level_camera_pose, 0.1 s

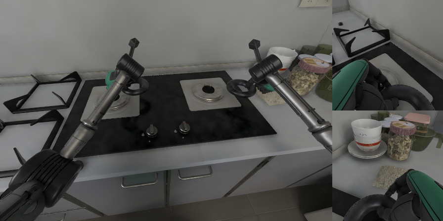R 372 362 505, -8 85 52, 98 -2 18, 10, tips 18 31 124, 15 67 125, 7 45 63, -10 43 56, -22 42 51. L -185 361 513, 10 84 54, 98 0 -18, 12, tips 18 -27 124, 15 -62 125, 7 -45 62, -10 -43 55, -22 -41 50. Base. Head 0 35. Camera 432, 0 71 70, 100 0 0
R593591376492585552598498518010t500500500i500500500m500500500r500500500l500500500 L454590378510584554598500482012t500500500i500500500m500500500r500500500l500500500 B500500500 E500500

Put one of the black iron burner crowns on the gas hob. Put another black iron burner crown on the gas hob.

R593590376492585552598499518000t505540479i508461480l501499500 L454590378510584554598500482000t504458480i509538479 B505514549
